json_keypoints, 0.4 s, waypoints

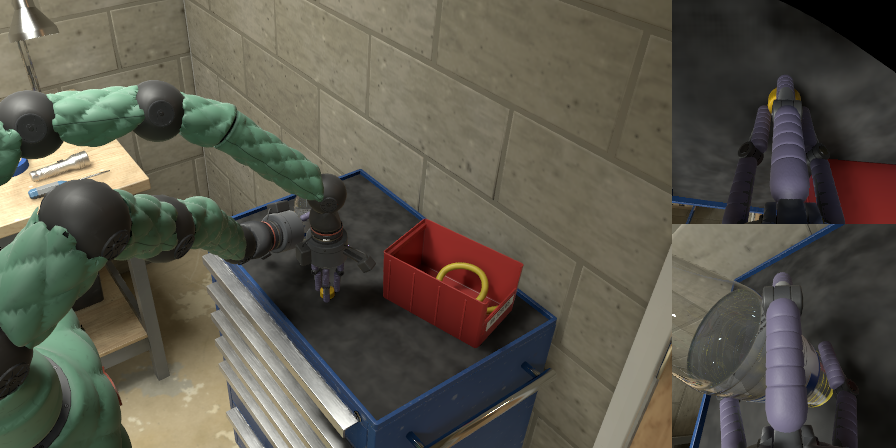R 728 174 81, 94 20 -28, 21 -98 0, 81. L 656 38 16, 0 0 -100, 61 79 0, 30. Camera 77 -843 986, 45 66 -60, 83 -56 0
{"right": {"points": [615.7, 149.8, 114.3, 717.5, 223.6, 80.9, 739.0, 125.0, 80.9]}, "left": {"points": [655.9, 38.1, 135.6, 671.3, 57.8, 15.6, 640.8, 18.3, 15.6]}}

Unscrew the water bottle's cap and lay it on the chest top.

{"right": {"points": [615.7, 148.7, 113.7, 715.6, 232.5, 81.2, 741.3, 114.4, 80.5]}, "left": {"points": [655.9, 38.3, 135.7, 679.4, 68.2, 15.7, 632.8, 8.1, 15.7]}}
